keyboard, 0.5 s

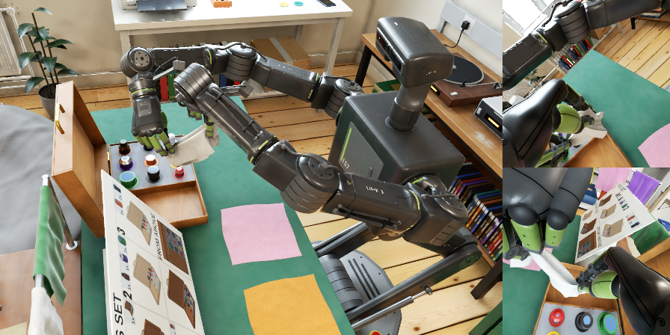R -157 692 771, 32 95 -6, 4 -8 -100, 0, tips 15 40 126, 25 48 125, 6 50 127, -10 43 56, -22 42 51. L -51 637 789, 8 100 -2, 5 -2 -100, 0, tips 13 -40 125, 23 -48 125, 6 -49 126, -10 -43 56, -22 -42 51. Base. Camera 1635, 5 69 72, 100 -8 0

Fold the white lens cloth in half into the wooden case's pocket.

R> d38 f10 w21 e5 l13 L> d21 r13 w10 e6 l4
